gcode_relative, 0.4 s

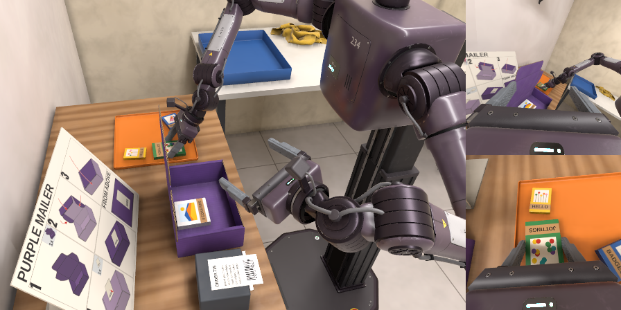R 556 -237 22, 60 1 -80, 1 -100 -1, 73. L 441 261 366, 40 -90 -17, -86 -43 27, 110. Base. Camera 606 730 816, -20 -73 -65, -97 24 3

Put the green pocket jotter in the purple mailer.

T1 G91 G1 X-7.2 Y5.3 Z40.6 A0.0 B0.0 C0.0 S65.5
T2 G91 G1 X0.4 Y-0.1 Z-0.1
